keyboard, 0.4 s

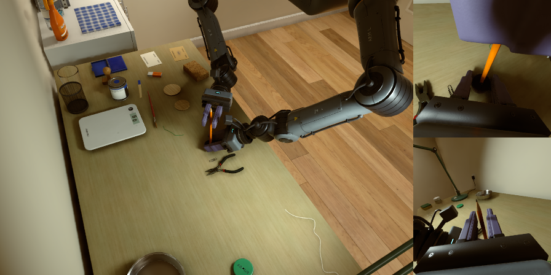R 7 721 699, -27 10 -96, -96 0 27, 23. L 12 840 715, -79 57 23, 27 0 96, 43. Base. Camera 1611, 0 75 66, 100 0 0

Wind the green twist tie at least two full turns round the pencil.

R> d4 f5 w14 k4 j1 L> a1 s1 x4
